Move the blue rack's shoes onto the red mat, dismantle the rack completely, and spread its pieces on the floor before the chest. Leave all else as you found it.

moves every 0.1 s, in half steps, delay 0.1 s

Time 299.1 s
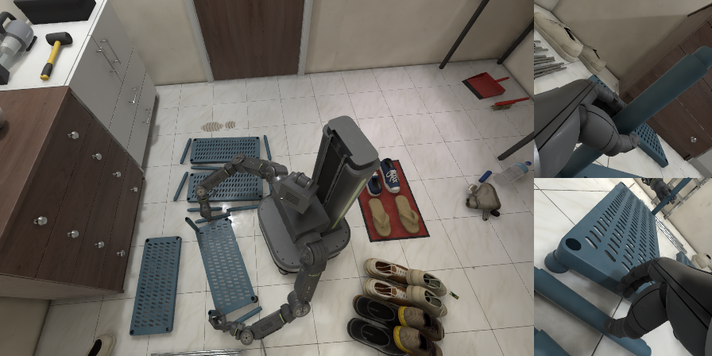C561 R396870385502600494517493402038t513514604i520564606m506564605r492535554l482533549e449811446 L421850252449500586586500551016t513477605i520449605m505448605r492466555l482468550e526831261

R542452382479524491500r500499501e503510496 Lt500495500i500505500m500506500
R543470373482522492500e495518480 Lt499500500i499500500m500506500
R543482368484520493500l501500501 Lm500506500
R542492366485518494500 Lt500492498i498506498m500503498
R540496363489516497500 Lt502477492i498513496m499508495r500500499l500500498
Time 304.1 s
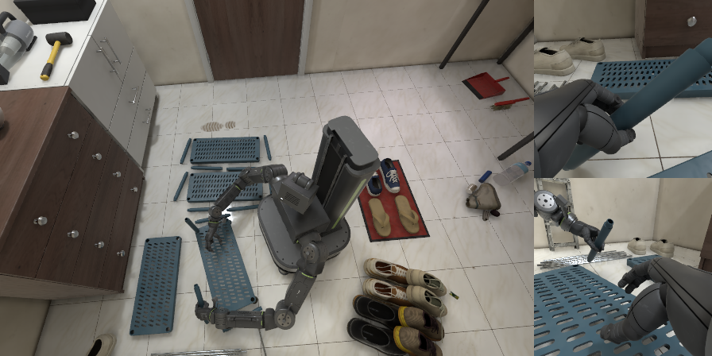C561 R413858334536569438434472430054t512506605i520573606m506573605r492534556l482533550e460829436 L402857261474579556592503539002t512470603i521454605m507457604r492463547l482465542e507811250

R451488629473522465500 L468562525452500483500
R444490621474524466500 L472562523452498483500
R438490610474524466500 L474564524453498485500t505478491
R433490597472524467500 L479564521453498485500
R428488584472524467500 L485566518455498486500
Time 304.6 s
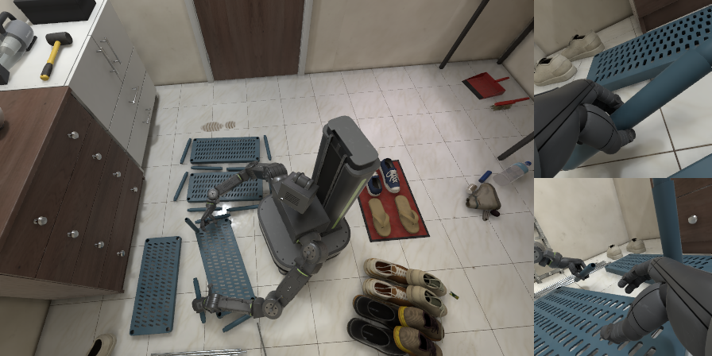C561 R401854363539544419416481449054t512506605i520573606m506573605r492534556l482533550e467829445 L395873266485596522592506538002t512470603i521454605m507457604r492463547l482465542e495812260

R421488567472524467500 L491562512464496488500
R416488550471524468500e464498468 L497558506473496492500
R411490525469526469500 L500540504
R413492501470524471500 L502524503
R437494469474520478500
